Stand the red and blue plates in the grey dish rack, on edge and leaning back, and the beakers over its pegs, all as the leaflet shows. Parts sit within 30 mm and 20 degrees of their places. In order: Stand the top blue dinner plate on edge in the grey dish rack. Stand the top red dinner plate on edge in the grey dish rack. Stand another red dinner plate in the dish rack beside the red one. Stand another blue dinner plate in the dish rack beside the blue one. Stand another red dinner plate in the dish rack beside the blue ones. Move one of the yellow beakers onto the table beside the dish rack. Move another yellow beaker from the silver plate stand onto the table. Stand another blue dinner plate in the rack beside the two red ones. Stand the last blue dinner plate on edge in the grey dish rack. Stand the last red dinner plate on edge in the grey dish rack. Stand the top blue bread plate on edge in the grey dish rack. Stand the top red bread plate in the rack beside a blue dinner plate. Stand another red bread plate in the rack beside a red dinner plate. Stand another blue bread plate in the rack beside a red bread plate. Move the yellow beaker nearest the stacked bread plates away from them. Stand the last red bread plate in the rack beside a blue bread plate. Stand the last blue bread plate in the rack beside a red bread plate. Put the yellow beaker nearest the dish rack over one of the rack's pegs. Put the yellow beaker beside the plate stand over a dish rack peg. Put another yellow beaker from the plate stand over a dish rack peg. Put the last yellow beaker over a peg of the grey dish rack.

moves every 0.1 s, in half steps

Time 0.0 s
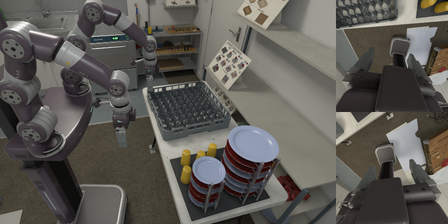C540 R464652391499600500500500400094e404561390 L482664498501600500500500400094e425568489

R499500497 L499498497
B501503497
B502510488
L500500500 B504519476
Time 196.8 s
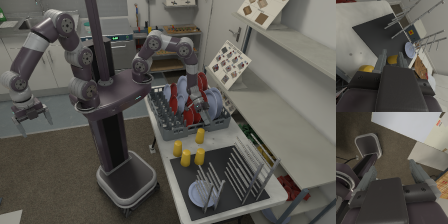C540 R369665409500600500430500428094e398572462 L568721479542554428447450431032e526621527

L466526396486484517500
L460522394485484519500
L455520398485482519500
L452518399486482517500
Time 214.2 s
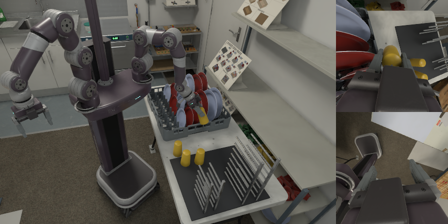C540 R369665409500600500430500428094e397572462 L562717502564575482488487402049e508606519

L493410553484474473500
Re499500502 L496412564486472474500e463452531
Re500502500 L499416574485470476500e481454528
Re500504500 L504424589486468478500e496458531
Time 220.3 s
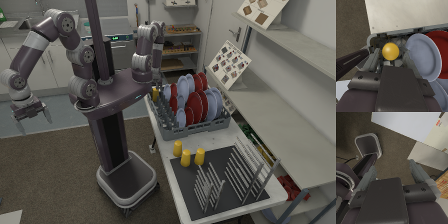C540 R368664410500600500430500428094e398572462 L485741600500595531600500499066e488618590

L537422448504526501500
L553438442504536501500
L564454437506540499500
L568466434504542498500
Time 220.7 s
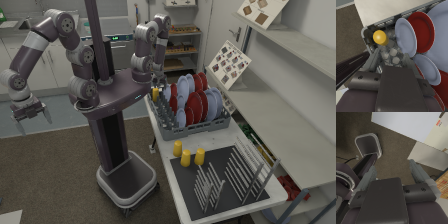C540 R368664410500600500430500428094e398572462 L495728588508594534597501476066e496605576

L569476433502540497500
L568480430501542496503
L564484429499542497500
L561486426499542497500
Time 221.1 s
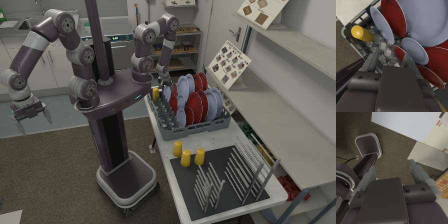C540 R369664410500600500430500428094e398572462 L507724576518593532588500453069e506601561

L555492424501542498500
L549496419500542500500
L542500415500542500500
L537502412497542501500
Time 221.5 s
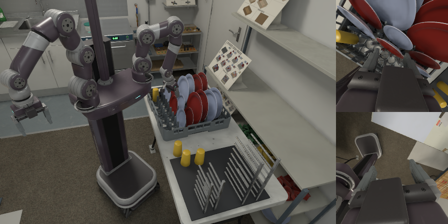C540 R368664410500600500430500428094e398572462 L519722558527593526568501427069e513600544

L529502409497542501500
L526502407499542502503
L520504401498542503500
L515506397498540503500
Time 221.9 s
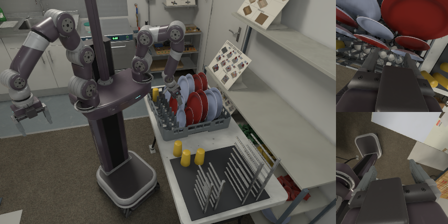C540 R368664410500600500430500428094e398572462 L524723541532593519547502412072e514601526

L510506394496540502500
L506506389496542502500
L501508383495542504500
L495508381495540504500
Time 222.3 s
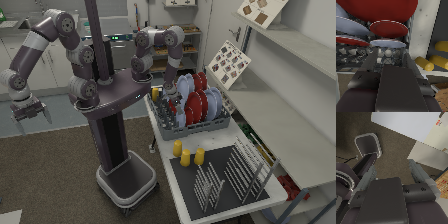C540 R369664410500600500430500428094e398572463 L526725515534594507517501401072e510602509

L491510379495540504500
L489514380495538504500
L486518380495538504500
L485524382496538502500
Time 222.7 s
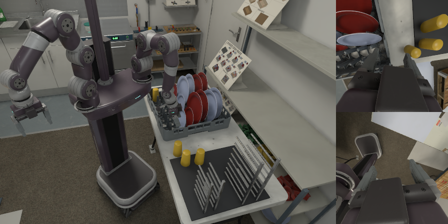C540 R368664409500600500430500428094e398572462 L524728490532595497490500400072e503604494

L485534389496536502500
L490544400498534503500
L496550423501530503500
L500548450501522503500
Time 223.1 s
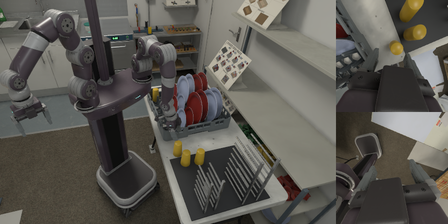C540 R368664409500600500430500428094e398572462 L522737470530595490467500405072e501613483

L502530475499512502500
hold
L500498500498502499500
hold
